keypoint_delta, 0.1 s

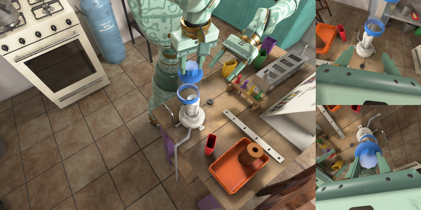R 63 376 377, -1 100 0, -95 -1 -32, 42. L 185 478 449, -67 57 -48, -58 1 81, 76. Base. Camera 682, -8 83 55, 100 10 0

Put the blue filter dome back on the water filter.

R517535495492501500512501501 L515490510500500502499500501 B500500500
